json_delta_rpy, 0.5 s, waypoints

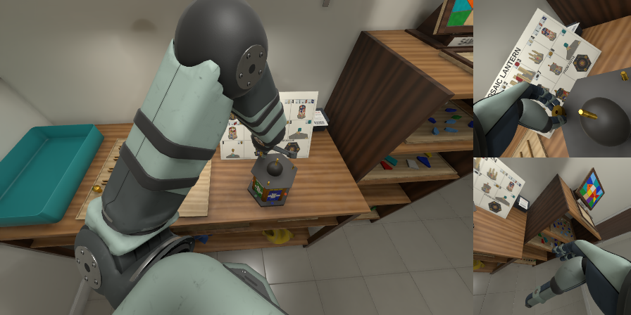R 404 -253 422, 1 0 -100, 100 0 1, 81, tips 13 -10 103, 18 89 104, 3 90 105, -11 90 102. L 510 178 177, -2 1 -100, -93 -38 1, 18, tips 13 -24 105, 20 -54 105, 5 -55 105, -8 -36 47. Base. Head 33 53. Camera 116 39 684, 51 33 -80, 55 -84 0

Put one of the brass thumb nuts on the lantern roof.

{"right": {"position": {"x": -0.2, "y": 0.1, "z": 0.1}, "rotation": {"roll": -0.1, "pitch": 0.0, "yaw": 0.0}}, "left": {"position": {"x": 0.1, "y": -0.1, "z": -7.7}, "grip": 0.04, "thumb": {"thumb_x": 0.9, "thumb_y": -11.5, "thumb_z": -3.5}, "index": {"index_x": -1.0, "index_y": 3.2, "index_z": -0.8}, "middle": {"middle_x": -0.3, "middle_y": 8.0, "middle_z": -3.1}, "ring": {"ring_x": 0.0, "ring_y": 0.4, "ring_z": 0.3}}}
